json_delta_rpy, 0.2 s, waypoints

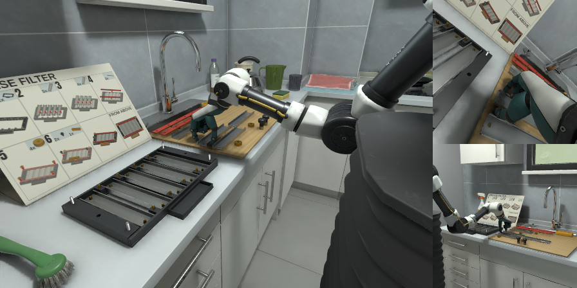R 561 -311 28, 0 0 -100, 100 -7 0, 28, tips 15 17 125, 15 76 125, 6 44 74, -10 40 67, -21 39 60. Base. Camera 211 340 359, 39 -82 -43, -91 -42 -2

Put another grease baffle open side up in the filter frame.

{"arm": {"position": {"x": 0.1, "y": 0.5, "z": -0.1}, "rotation": {"roll": 0.0, "pitch": -0.2, "yaw": 0.1}, "grip": 0.21, "thumb": {"thumb_x": 0.0, "thumb_y": 5.0, "thumb_z": 0.0}, "index": {"index_x": 0.0, "index_y": -5.0, "index_z": 0.0}, "middle": {"middle_x": 0.0, "middle_y": 0.0, "middle_z": -0.1}, "ring": {"ring_x": -0.1, "ring_y": 0.8, "ring_z": -0.5}, "little": {"little_x": -0.7, "little_y": 0.0, "little_z": -0.1}}, "base": {"forward": 0.1, "left": 0.1, "turn_left": -0.1}}
